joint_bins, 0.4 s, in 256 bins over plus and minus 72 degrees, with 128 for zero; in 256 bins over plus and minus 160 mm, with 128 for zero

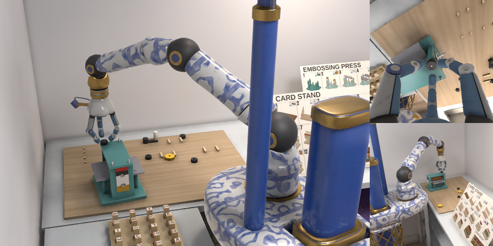R joints -28 54 5 58 -4 69 103, 581 311 175, 0 0 -100, 35 -94 0, 33, tips 0 -25 146, 22 11 146, -20 14 146. Torso joints 577. Base. Camera -883 789 935, 80 -43 -43, -48 -88 -1

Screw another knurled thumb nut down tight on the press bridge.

128 126 128 126 128 131 128 64 128 128 128 127 129 128 127 126 128 128 128 128 128
